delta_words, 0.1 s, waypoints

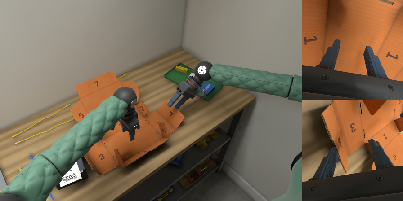R 113 837 781, -61 73 -31, -58 -68 -45, 60. L -90 844 624, 0 100 0, -61 0 79, 46. Base. Camera 920, 1 72 70, 100 -1 0

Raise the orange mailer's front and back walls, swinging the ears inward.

R left 26 up 6 near 22 tipaway 3 cw 1 close 4 L up 1 tipaway 0 B499501500
